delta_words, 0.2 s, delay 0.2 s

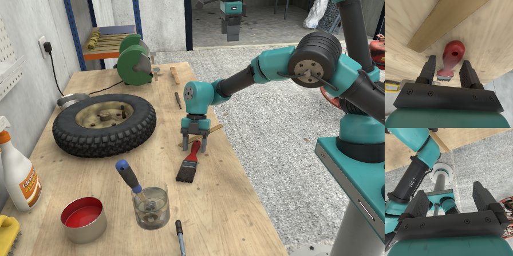R 120 228 975, 0 100 0, -8 0 100, 94. L -11 573 798, -9 91 -40, 98 0 -22, 53. Camera 592, -2 52 85, 100 3 0

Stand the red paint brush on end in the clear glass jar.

L right 0 tipaway 0 close 52
